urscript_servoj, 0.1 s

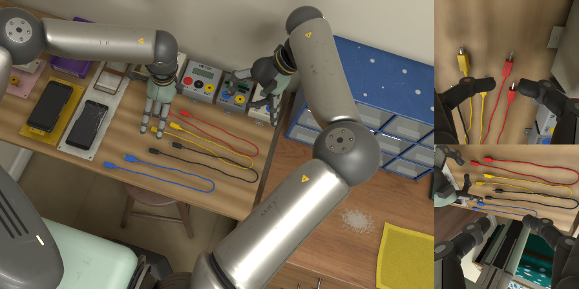R joints 113 31 -127 70 -69 56 -141, 591 -214 213, -25 42 -87, -5 -90 -42, 39, tips 0 -30 145, 23 100 131, 0 27 146, -23 100 131. L joints 98 -2 -122 69 -63 19 -17, 585 -8 47, -1 1 -100, 100 0 -1, 24, tips 0 22 129, 23 -99 132, 0 -20 131, -23 -99 132. Torso joints 741. Base. Camera 76 -232 1126, 38 4 -92, 31 -95 9
servoj([1.9808, 0.5461, -2.2114, 1.2224, -1.2056, 0.9720, -2.4547]) # right
rq_move(175) # right
set_thumb([0.000, -0.030, 0.145]) # right
set_index([0.023, 0.100, 0.131]) # right
set_middle([0.000, 0.027, 0.146]) # right
set_ring([-0.023, 0.100, 0.131]) # right
servoj([1.7173, -0.0283, -2.1331, 1.2011, -1.0911, 0.3380, -0.3046]) # left
rq_move(206) # left
set_thumb([0.000, 0.022, 0.129]) # left
set_index([0.023, -0.099, 0.132]) # left
set_middle([0.000, -0.020, 0.131]) # left
set_ring([-0.023, -0.099, 0.132]) # left
set_torso([0.741])
set_base([0.000, 0.000, 0.0000])

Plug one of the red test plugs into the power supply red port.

servoj([1.9683, 0.5308, -2.1766, 1.2342, -1.1971, 0.9521, -2.4112]) # right
rq_move(174) # right
set_index([0.023, 0.103, 0.128]) # right
set_middle([0.000, 0.028, 0.146]) # right
set_ring([-0.023, 0.103, 0.128]) # right
servoj([1.7084, -0.0266, -2.1520, 1.2115, -1.0620, 0.3243, -0.3608]) # left
rq_move(205) # left
set_thumb([0.000, 0.023, 0.129]) # left
set_index([0.023, -0.103, 0.129]) # left
set_middle([0.000, -0.020, 0.130]) # left
set_ring([-0.023, -0.103, 0.129]) # left
set_base([0.000, 0.000, -0.0001])
